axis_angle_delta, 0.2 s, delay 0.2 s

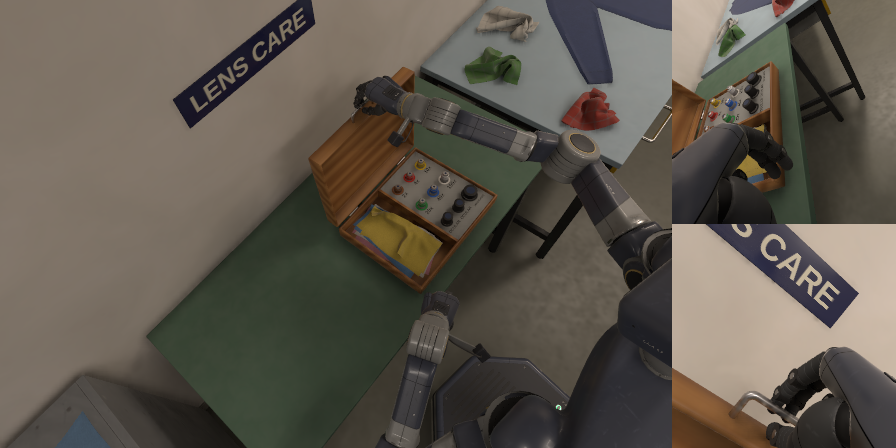R 812 -111 379, 61 8 -79, 78 10 62, 5, tips 15 37 125, 24 57 126, 6 57 125, -9 41 66, -21 39 60. L 324 89 170, 0 -1 -100, -42 91 0, 52, tips 15 -13 125, 24 -80 125, 6 -80 125, -10 -40 66, -21 -39 59. Base. Camera 193 391 1224, 42 -24 -87, -65 -75 -11

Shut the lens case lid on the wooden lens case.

right position: -3.8 -0.5 0.2; rotation: -0.04 0.16 -0.99 0.4; gripper: 0.4; thumb: 0.0 0.0 0.0; index: 0.0 -0.2 -0.1; middle: 0.0 -0.1 0.0; ring: 0.0 0.0 0.0; little: 0.0 0.0 0.0
left position: 0.0 0.0 0.0; rotation: 0.95 -0.30 0.04 0.1; gripper: 5.2; thumb: 0.0 0.0 0.0; index: 0.0 0.1 0.0; middle: 0.0 0.0 0.0; ring: 0.0 0.0 0.0; little: -0.1 0.0 0.0
base: 0.0 0.0 0.0
